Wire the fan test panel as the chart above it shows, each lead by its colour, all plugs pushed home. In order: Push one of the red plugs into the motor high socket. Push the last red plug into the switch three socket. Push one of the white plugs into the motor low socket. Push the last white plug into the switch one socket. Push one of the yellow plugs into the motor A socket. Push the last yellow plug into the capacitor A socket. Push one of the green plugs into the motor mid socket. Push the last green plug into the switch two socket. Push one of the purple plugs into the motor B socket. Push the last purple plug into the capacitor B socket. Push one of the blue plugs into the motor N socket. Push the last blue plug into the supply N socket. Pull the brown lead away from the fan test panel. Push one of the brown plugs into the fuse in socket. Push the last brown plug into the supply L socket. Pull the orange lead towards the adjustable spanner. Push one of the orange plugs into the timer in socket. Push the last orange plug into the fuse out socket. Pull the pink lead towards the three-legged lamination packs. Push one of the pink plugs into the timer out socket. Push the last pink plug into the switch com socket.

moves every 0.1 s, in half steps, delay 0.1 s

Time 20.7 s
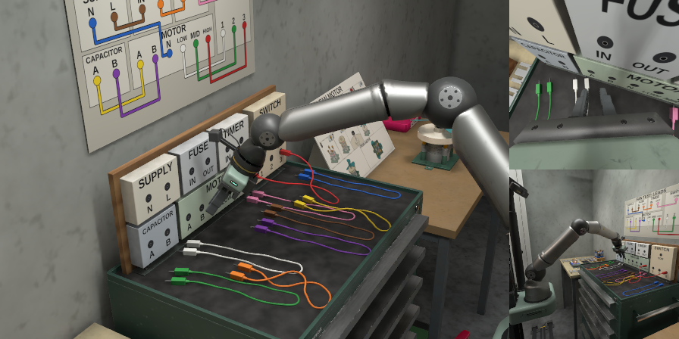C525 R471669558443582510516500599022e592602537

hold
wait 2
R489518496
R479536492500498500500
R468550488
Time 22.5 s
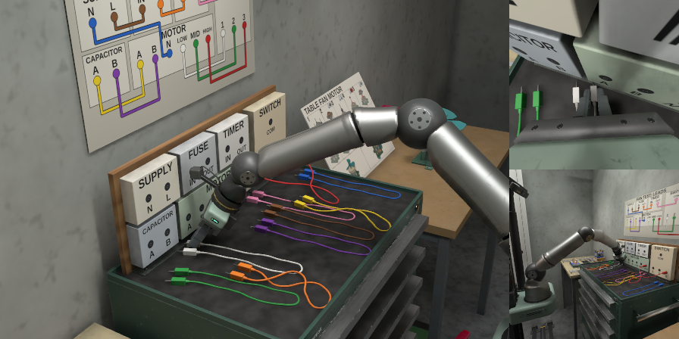C525 R460689554443582509515500599012e579613537

hold
hold
R514494492
R525486487
R522464490
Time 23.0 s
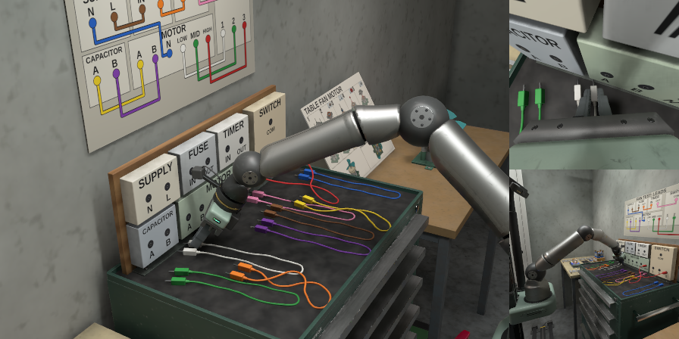C525 R462688553443582509515500599012e580612537

R513448501
R523440522500508500500
R539440544500516500500
R557460562500524500500e545468497
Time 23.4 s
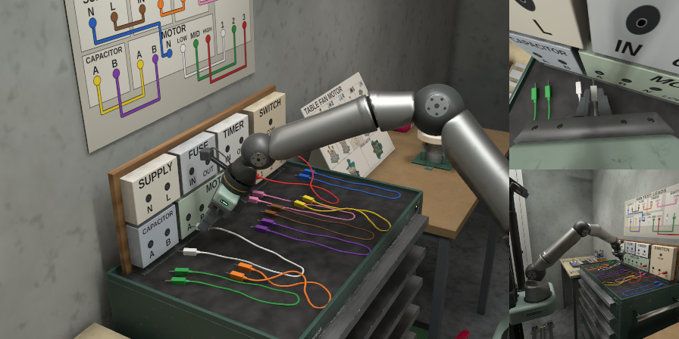C525 R468676555443582511519500598012e586605535

R565480576500530500500
R569488581500532500500
R570490578501530502500
R562496573501528502500
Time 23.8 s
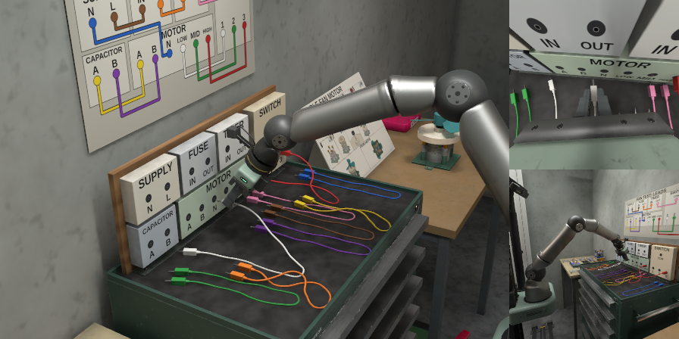C525 R482671572447581524541500591012e595598533

R544504564500524500500
R513514543500514500500
R487520525
R483514512
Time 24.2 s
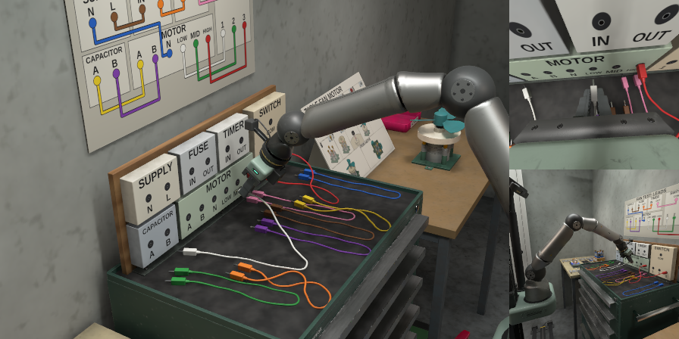C525 R489673584450581531553500585012e598596532

R493504503
hold
hold
R491498504
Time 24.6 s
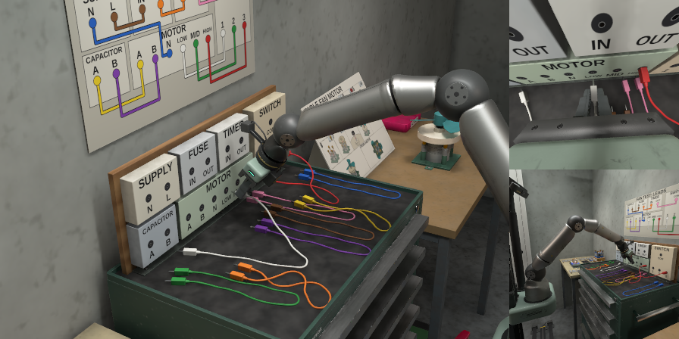C525 R488674585450581531553500585012e596598534

R484498509
R483500510
R483500512
R482500513
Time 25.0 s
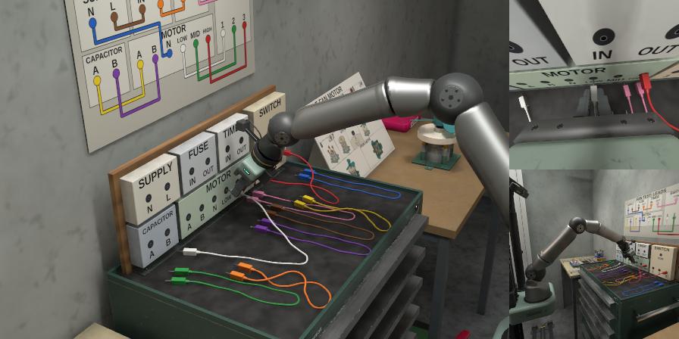C525 R485674587450581531553500585012e594600535

R477498513502500504500
R476498515504500505500
R474498516504500505500
R478498514
